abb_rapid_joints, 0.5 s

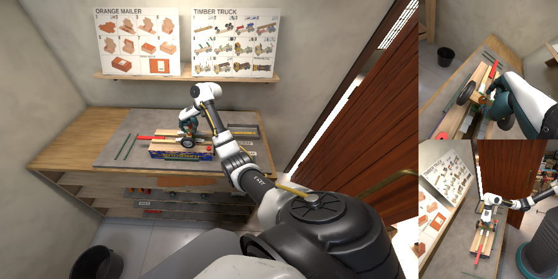R joints 41 16 84 46 -101 -44, 572 -256 189, 0 0 -100, 58 82 0, 15, tips 15 26 124, 15 68 125, 6 43 72, -10 40 63, -22 39 58. Torso joints 445. Base. Head -33 46. Camera 61 -48 689, 59 -37 -72, -54 -84 0
MoveAbsJ [41.4,16.5,84.0,46.0,-101.2,-44.0], vmax, fine, tool0;
g_MoveTo 14.7;
Set_thumb [14.9,25.8,124.1];
Set_index [15.5,67.7,125.3];
Set_middle [6.3,43.4,72.3];
Set_ring [-9.9,39.6,63.4];
Set_little [-21.7,39.0,58.0];
Set_torso [445.0];
Set_base [0.0,0.0,0.0];
Set_head [-32.5,45.9];

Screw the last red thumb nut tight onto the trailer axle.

MoveAbsJ [36.9,26.1,96.3,57.4,-104.9,-36.4], vmax, fine, tool0;
g_MoveTo 21.6;
Set_thumb [14.8,21.9,124.0];
Set_index [14.5,72.7,125.3];
Set_middle [6.5,43.3,74.5];
Set_ring [-9.9,40.6,65.9];
Set_little [-20.6,39.1,59.4];
Set_base [0.0,0.2,0.0];
